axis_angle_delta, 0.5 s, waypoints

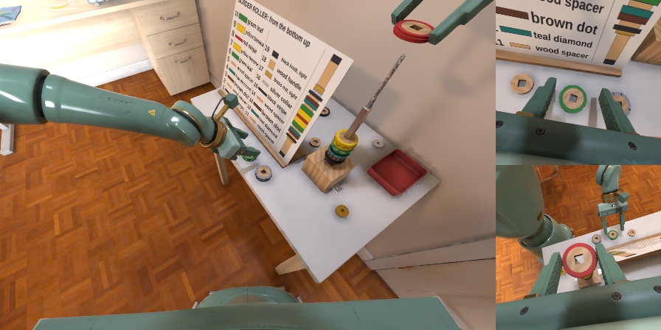R 493 -240 1077, -28 64 -71, 91 40 1, 48. L 551 -23 760, 30 -64 -71, -91 -42 0, 62. Base. Camera 216 -3 1185, 53 -2 -85, -5 -100 0

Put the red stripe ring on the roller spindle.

right position: -1.4 0.4 -13.8; rotation: 0.02 0.35 0.94 1.7; gripper: 3.9
left position: 0.0 0.0 0.0
base: 0.0 0.0 0.0
